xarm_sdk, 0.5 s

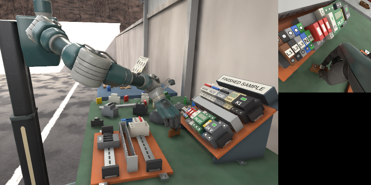R 550 -405 42, 26 3 -97, 11 -99 0, 0, tips 15 35 124, 16 57 125, 6 44 71, -10 40 63, -21 39 57. Base. Camera 153 -981 390, 35 90 -27, 93 -37 0
arm.set_servo_cartesian([549.8, -405.4, 41.9, -179.7, -15.1, 6.3])
arm.set_gripper_position(4)
arm.move_thumb(14.8, 35.0, 123.7)
arm.move_index(16.0, 56.7, 124.8)
arm.move_middle(6.3, 44.1, 70.9)
arm.move_ring(-9.6, 39.9, 62.7)
arm.move_little(-21.1, 39.5, 56.6)
base.move(0.0, 0.0, 0.0)

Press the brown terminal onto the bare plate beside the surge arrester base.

arm.set_servo_cartesian([522.6, -388.5, 46.6, -179.7, -15.1, 6.3])
arm.set_gripper_position(0)
arm.move_thumb(16.4, 48.9, 119.4)
arm.move_index(17.8, 44.5, 119.9)
arm.move_middle(6.4, 44.2, 65.9)
arm.move_ring(-9.6, 39.9, 58.7)
arm.move_little(-21.0, 40.8, 52.4)
